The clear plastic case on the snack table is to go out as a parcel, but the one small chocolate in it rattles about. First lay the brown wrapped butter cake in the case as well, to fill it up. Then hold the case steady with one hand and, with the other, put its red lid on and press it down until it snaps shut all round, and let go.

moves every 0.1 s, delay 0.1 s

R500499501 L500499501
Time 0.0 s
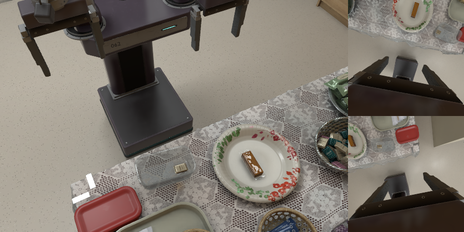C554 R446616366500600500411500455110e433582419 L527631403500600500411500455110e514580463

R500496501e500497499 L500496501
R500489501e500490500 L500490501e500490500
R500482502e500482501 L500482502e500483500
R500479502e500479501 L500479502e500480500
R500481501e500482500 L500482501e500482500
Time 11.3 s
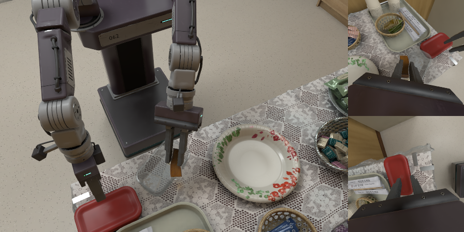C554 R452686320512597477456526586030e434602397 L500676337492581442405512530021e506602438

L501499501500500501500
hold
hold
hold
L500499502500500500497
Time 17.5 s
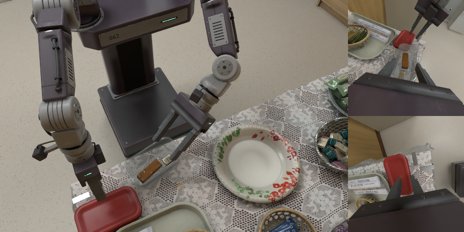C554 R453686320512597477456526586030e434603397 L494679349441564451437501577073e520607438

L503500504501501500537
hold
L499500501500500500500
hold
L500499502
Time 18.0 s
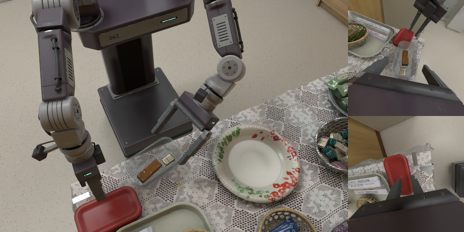C554 R452686320512597477456526586030e434603397 L495680350440564453438500579110e522608438

hold
hold
hold
R500506502 L500510501
R501513502 L500522501
R501517502500501500500 L500529501
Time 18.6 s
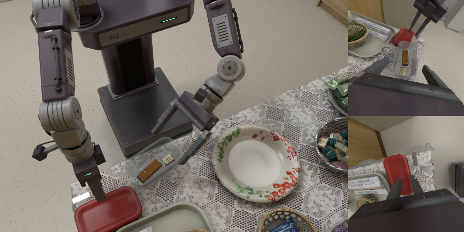C554 R452687320512597477456526586030e434603397 L495681351440564453438500579110e522608438

R501516501 L500528501
R501515502 L500525502
R501513502 L500520502
R501507502 L500511502500499500500
L501503501
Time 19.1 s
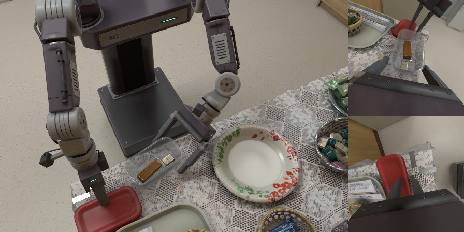C554 R453696321512597477457526586030e434607395 L495695351440564453439500579110e523618436

R500499502
R500499502500500500478 L500499501500500500464
hold
hold
hold
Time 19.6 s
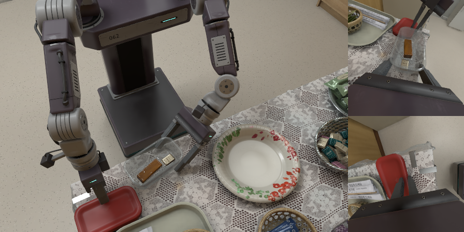C554 R453696321512597477457526586013e434607395 L495696351440564453438500578077e523619436

R499499501
R498492500500500500496 L500499501500500500495
R496483498
R494476497
R493474498
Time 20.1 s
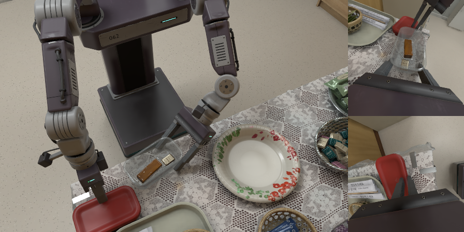C554 R452693320512597477457526586012e434606395 L495696350440564453438500579077e523619436

R494478498
R496484499
R499491500
R500496501
hold
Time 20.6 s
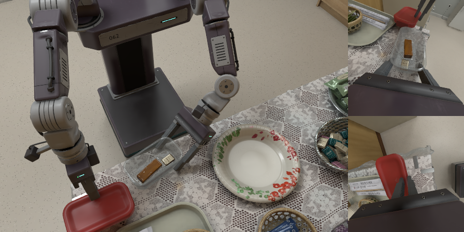C554 R450684319512597477457526586012e432604396 L495696351440564453438500578077e523619436

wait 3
R501499502
hold
R501499501
hold
hold
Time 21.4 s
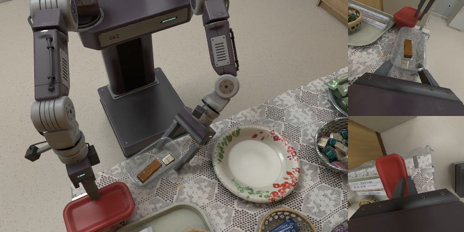C554 R450684319512597477457526586012e432604396 L495696351440564453438500578077e523619436

hold
R504487507499499499500
R510476513499498499500
R518473524498495497500
R524478534497493496500
R529486540497491494500
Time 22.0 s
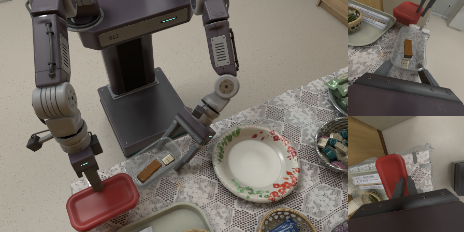C554 R454677323515596475454529584012e433594401 L495696350440564453438500578077e523619436

R531494543497490494500
R532499544497490494500
R531501543498491494500
R529504537499494496500
R525508530
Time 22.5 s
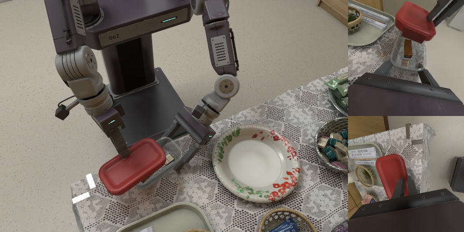C554 R470674345528592472445539574012e435577415 L495696351440564453438500579077e523619436

R516512518
R507514508
R501513502
R501509502
R505504504
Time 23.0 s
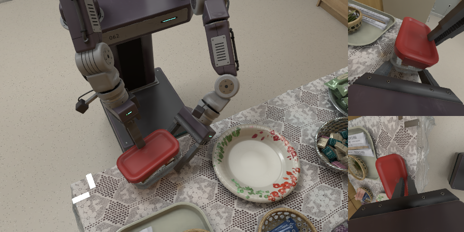C554 R477680353530591473444540572012e439576417 L495696351440564453438500578077e523619436

R509501506
R507501504498500502500
R504502503497500503500
R502502502497500503500
R502500500498500502500
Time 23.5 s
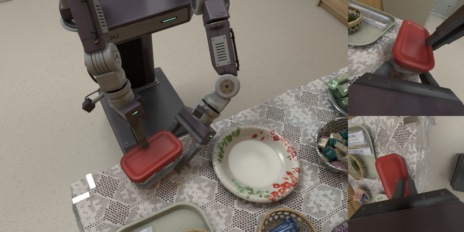C554 R479682354527591470443540572012e442577418 L495696351440564453438500578077e523619436

R504499496
R505499492500499501500 L499499501
R504500494503499503500
R502499497506499505500
R502500498507500505500
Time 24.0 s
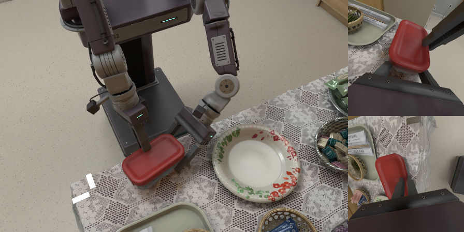C554 R480683352523593471441537572012e444579416 L496696350440564452437500578077e523619436

R502500498506500505500
R500500499504500504500
R500501500502500502518
R499500501
hold
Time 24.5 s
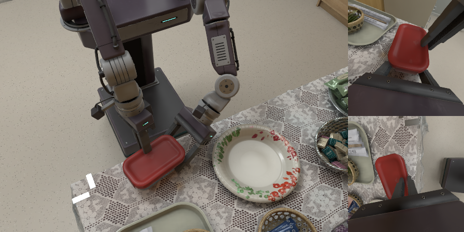C554 R481683351515597481439524575014e446583413 L496696350440564452437500578077e523619436

hold
R500498501
R499492503499501499500
R499486503499502499500
R503488497501501502500
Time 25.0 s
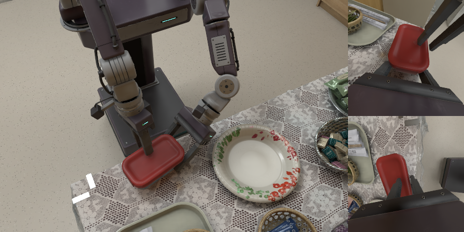C554 R480682352515597481439525575030e446582414 L495696351440564453438500578077e523619436

R509495490504500504500
R512500486506500506500
R512501485506500506500
R510500487505500505500
R507499491503500503500
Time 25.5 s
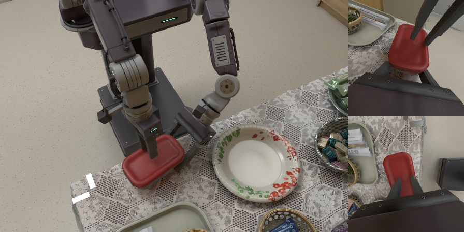C554 R484680346508599488438515577030e450591408 L495696351440564453438500579077e523619436

R504499496501500502500
R502499499
hold
hold
hold
hold
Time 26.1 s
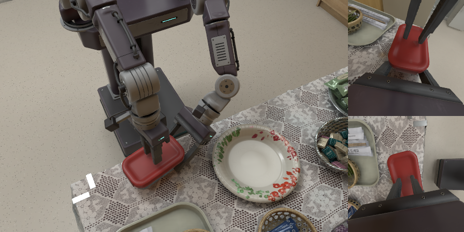C554 R487680344505599491438510578030e453599405 L495696351440564453438500578077e523619436

hold
R499499501
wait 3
R500503501
R500508501
R499510502
R499510502
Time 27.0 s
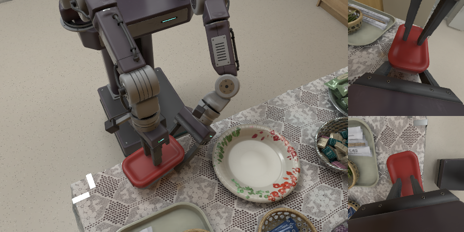C554 R486682344505599491438510578030e453600405 L495696351440564453438500578077e523619436

R499511501
R500513501
R500500500 L500500500
hold
hold
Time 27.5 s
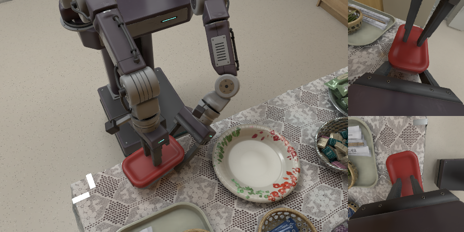C554 R486683344505599491438510578030e453601404 L495696351440564453438500579077e523619436

hold
L500500501
R500499501499500500503
R498491501499500500503
R495480500500500500515
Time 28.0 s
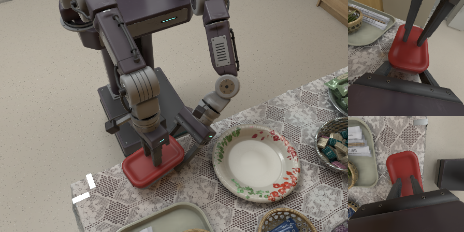C554 R486682344505599490438510578030e453600405 L495696351440564453438500579077e523619436

R486469499
R476466498500500499511
R472466498
R473470498500500500504
R479477499
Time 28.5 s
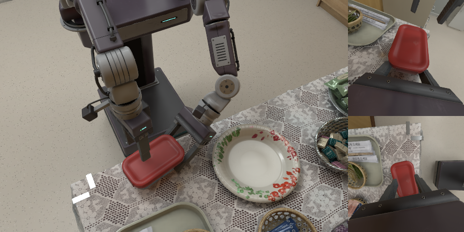C554 R477667342506599490438511578060e447592407 L495696351440564453438500579077e523619436

R486485499
R493492500
hold
hold
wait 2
L500500501500500500533
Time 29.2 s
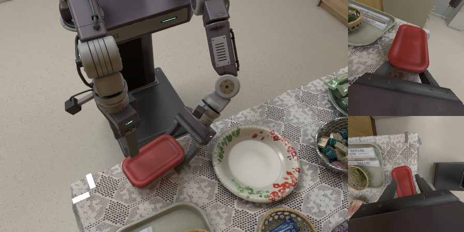C554 R471661342505599490438511578060e444589407 L495696351440564453438500579077e523619436

hold
hold
hold
hold
hold
hold
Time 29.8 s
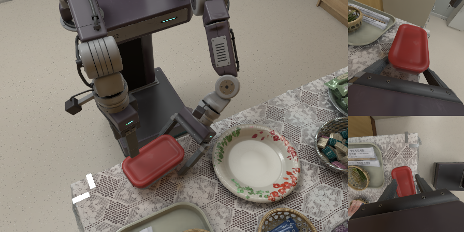C554 R471662342505599490438511578060e444589407 L495696350440564453438500579110e523620436

hold
L500497501
L503486504
L506474507
L512463510
L516457513
L523459516
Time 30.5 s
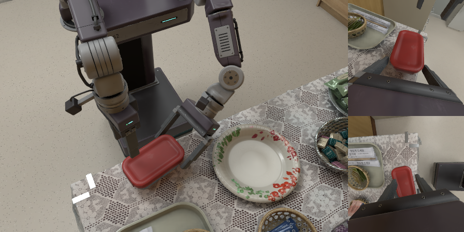C554 R471662342505599490438511578060e444589407 L498687352440564452438500578110e524611438

L526466517
L524476515
L517485511
R500499501 L509492506
hold
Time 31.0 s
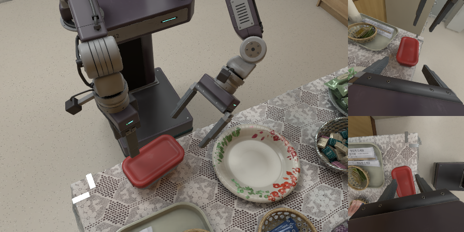C554 R471661342505599490438511578060e444589407 L509672360440564452438500578110e529598445

L500499501
hold
hold
hold
hold
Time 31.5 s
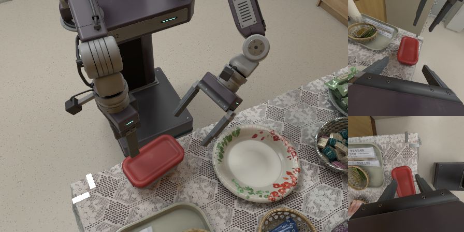C554 R472661342505599490438511578060e444589407 L510671360440564453438500579110e530598445

hold
L499499501
hold
hold
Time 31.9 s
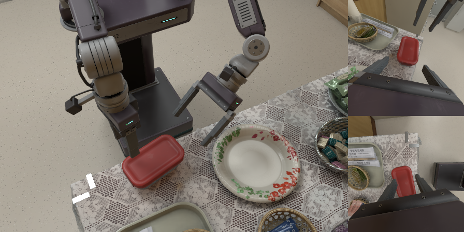C554 R472661342505599490438511578060e444589407 L510671360440564453438500579110e530598445

hold
hold
hold
hold
hold
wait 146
done
